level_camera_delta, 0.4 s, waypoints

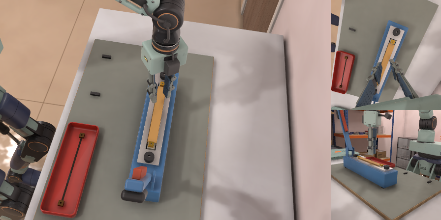R 45 821 632, 0 100 0, 89 1 45, 29. Base. Camera 988, 6 82 57, 100 -7 0

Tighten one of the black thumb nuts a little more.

R511503577500414500500 B500500500
